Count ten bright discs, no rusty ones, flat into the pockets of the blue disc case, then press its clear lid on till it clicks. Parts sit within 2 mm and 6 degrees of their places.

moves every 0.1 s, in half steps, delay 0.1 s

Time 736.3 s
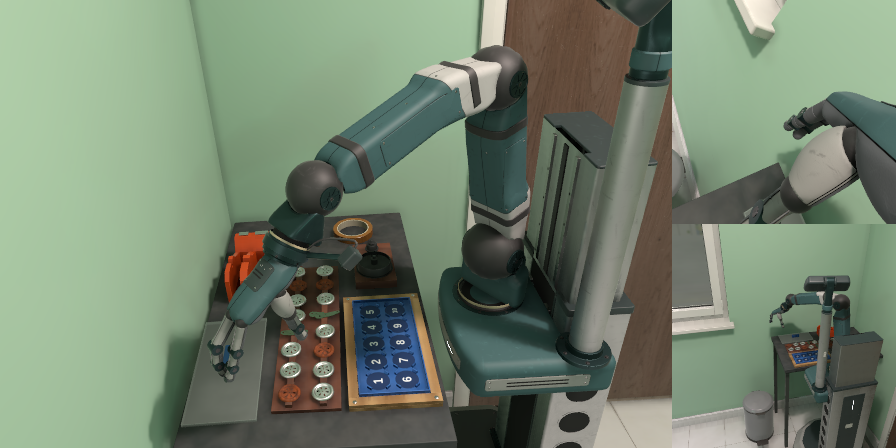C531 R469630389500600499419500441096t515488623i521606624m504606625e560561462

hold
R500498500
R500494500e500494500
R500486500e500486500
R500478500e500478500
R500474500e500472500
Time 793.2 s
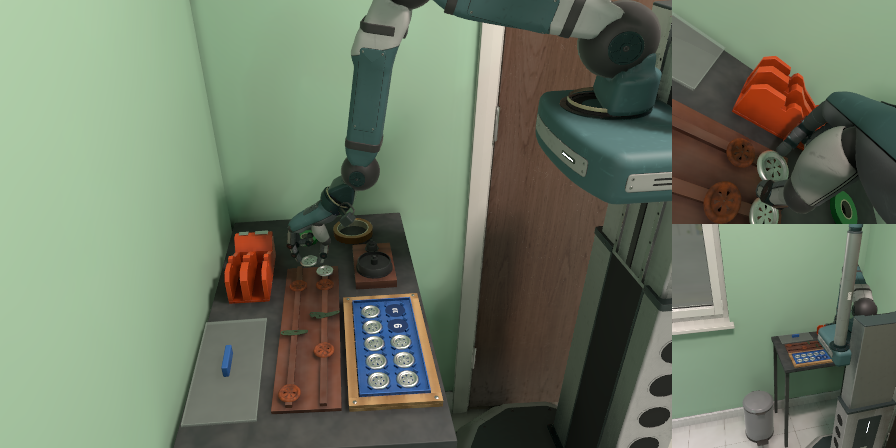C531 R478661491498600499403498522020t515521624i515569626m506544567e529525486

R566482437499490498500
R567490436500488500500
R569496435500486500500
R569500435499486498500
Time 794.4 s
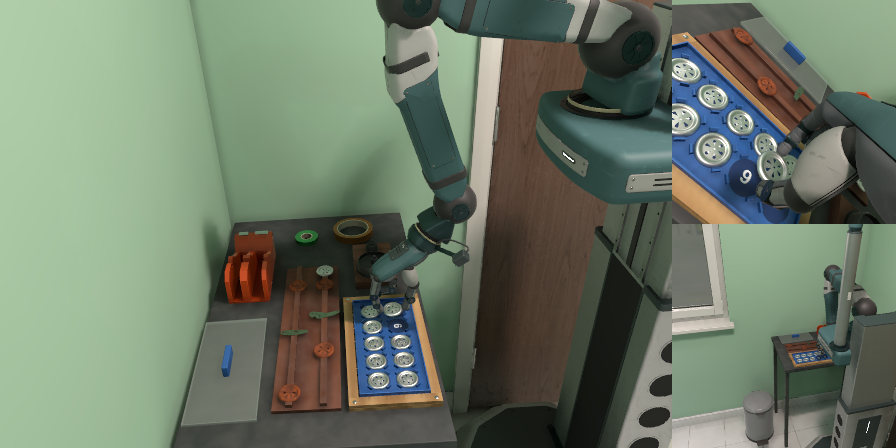C531 R519668454498600498400498490020t515521624i515569626m506544567e526529460

R505522493
R501508497
hold
hold
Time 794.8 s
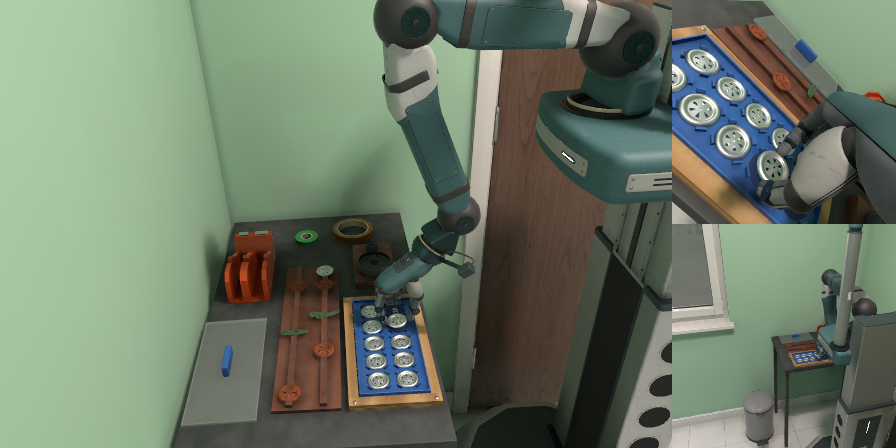C531 R520672453498600498401498488020t515521624i515569626m506544567e525535457

R502504499t501504500i501495499m500500499
R504508498t500501500i500498500m500500499
Rt500499500i500501500m500500501
R500500500500500500500t500497500i500504500m500500501
R503490501t500495500i500505500
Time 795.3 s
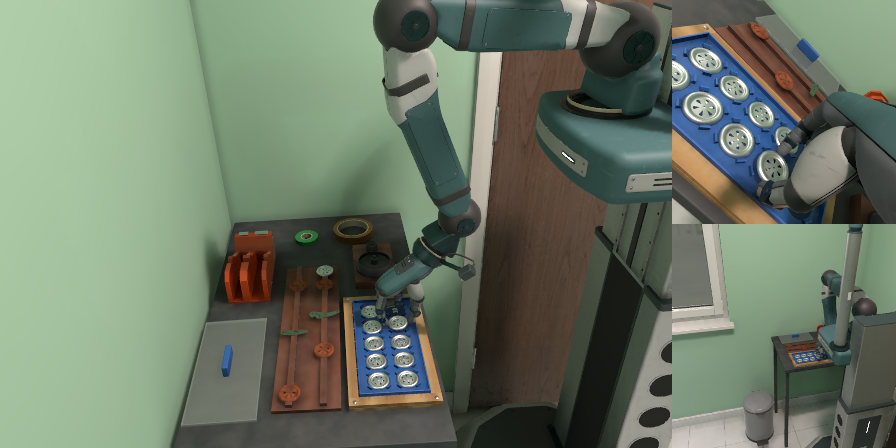C531 R521673452499600498401498488021t515521624i515571626m506544567e525536457

R502478504t500492500i500509499m500500502
R496458509500502500500t500492500i500506500m500500505
R487444518500506500500t500498500i500503500m500500505
R472436536500512500500t500502500m500500504
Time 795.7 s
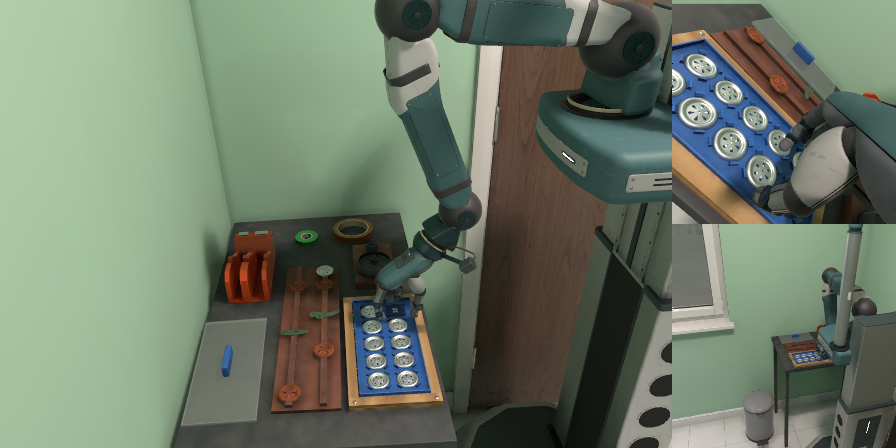C531 R521668453499600498401498489032t515514624i515578625m506544569e526531458

R460434552500516500500
R450446566502520499500m500500502
R443460575502520499500
R439474579502520499500
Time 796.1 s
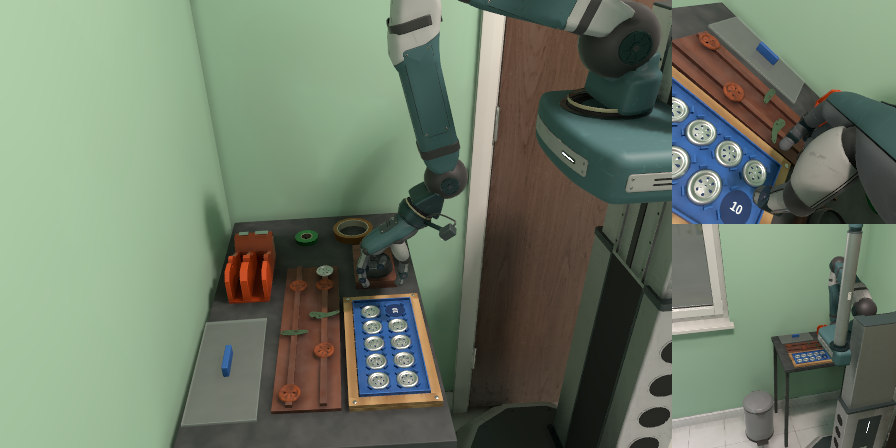C531 R513655463498600498400498500030t515516624i515578626m506544573e530515468

R440486583500520500500
R439500584501520502500
R439512584503518501500
R442526582502516499500
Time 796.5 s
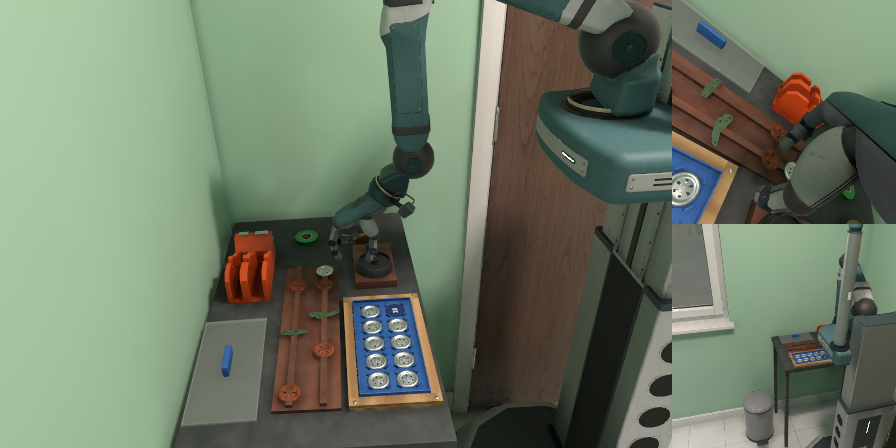C531 R499652480498600499401498515030t515516624i515578626m506544574e533512479

R446538575502514499500
R455550563503510501500
R466556551501508502500
R481554531
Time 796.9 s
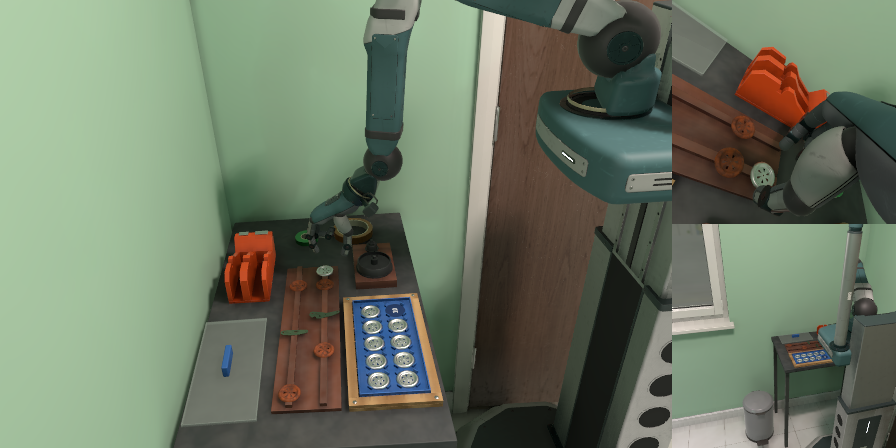C531 R488660495499600500403499525030t515516624i515578626m506544574e531520488

R491546516
R496534509501500502500
R498522505
R501512502
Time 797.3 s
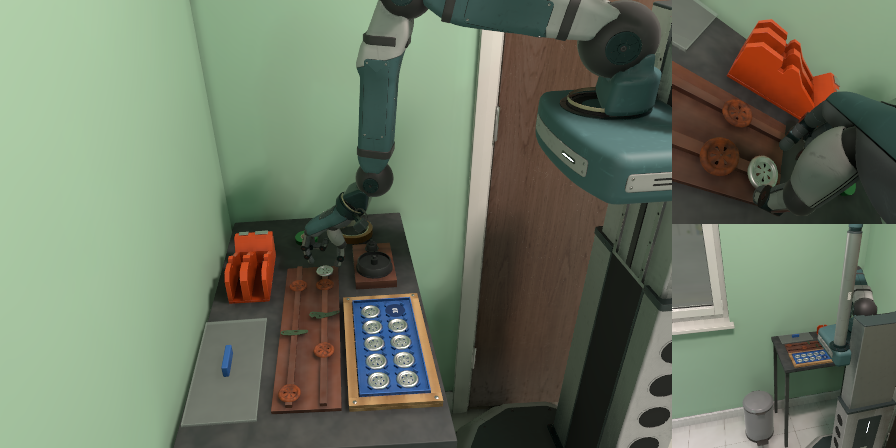C531 R484670500499600500404499528030t515516624i515578626m506544574e528531491

R500504500500500500500
hold
hold
R502512499t500504500i500494500
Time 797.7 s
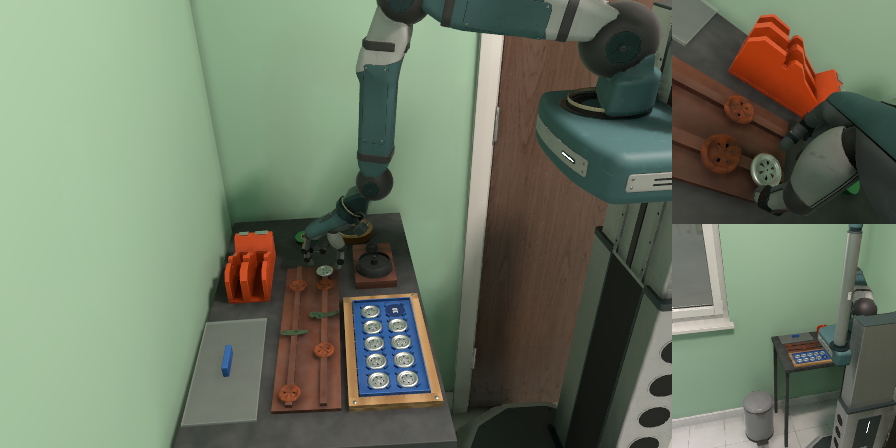C531 R484671500498600500404498528030t515516624i515578626m506544574e528532492

R502522499
R502518499t500504500i500494500
R500506500t500504500i500494500
Ri500494500
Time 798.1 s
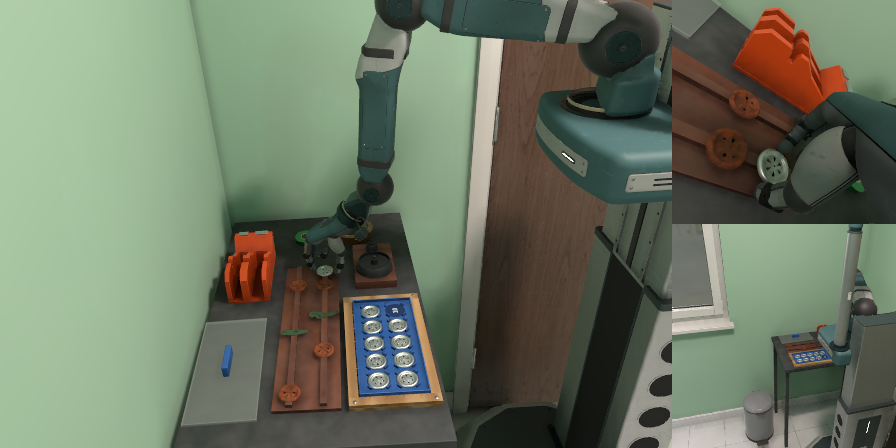C531 R485674500499600500404499528024t515519624i515573626m506544574e527535492

Rt500504500i500494500
Rt500502500i501496499m500500499
Rt500505499i501495498m500500497
hold
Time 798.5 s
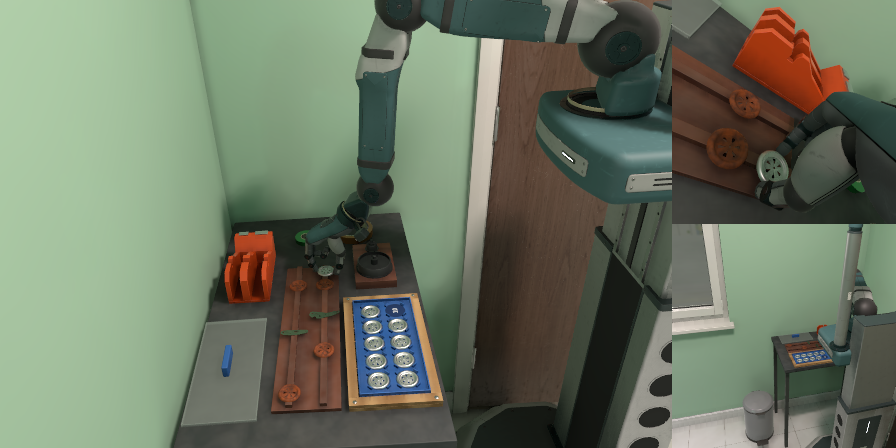C531 R484674500498600500404498528021t515520624i515569626m506544574e527535492

Rt500507499i500493499m500500497
R500498500m500500497
R500492500t501507499m500500497
R502482499
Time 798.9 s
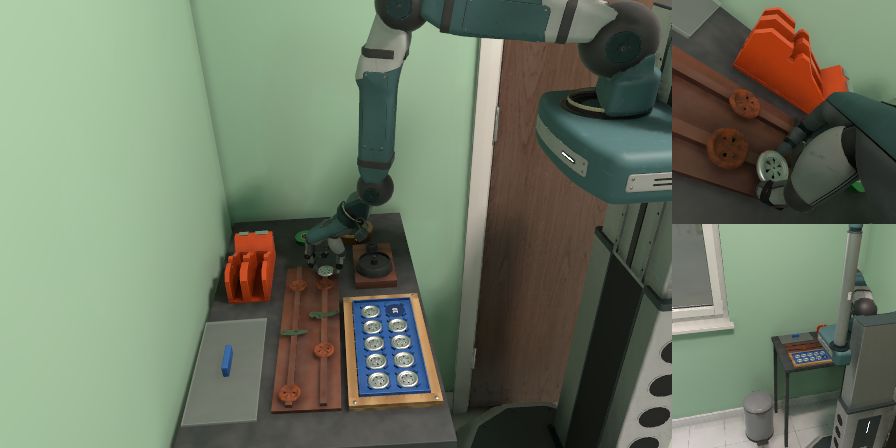C531 R485674500498600500404498528020t515521624i515569626m507544570e527535492

R505464497t501506499m500500497
R510444490500498500500
R522430477500496500500
R535426465500494500500
